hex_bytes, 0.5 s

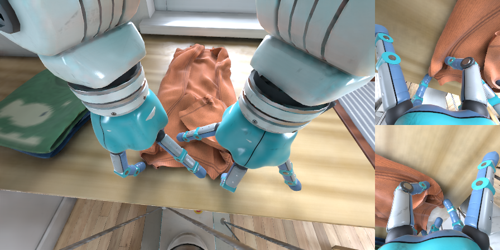R 74 224 76, -3 100 -6, -42 -6 -90, 43, tips 0 -29 123, 93 0 111, 0 28 123, -95 0 110. L -67 223 93, 1 100 -6, 43 4 90, 41, tips 0 28 123, 96 0 108, 0 -26 123, -96 0 109. Base. Head 0 56. Camera 239, 0 83 56, 100 0 0

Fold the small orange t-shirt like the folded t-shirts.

7FD7D8806800800800FFF80097D7257A380084E8006226AA8518008457F9826802800800800FFF8007117927E480081180093E758829800821800800800800800
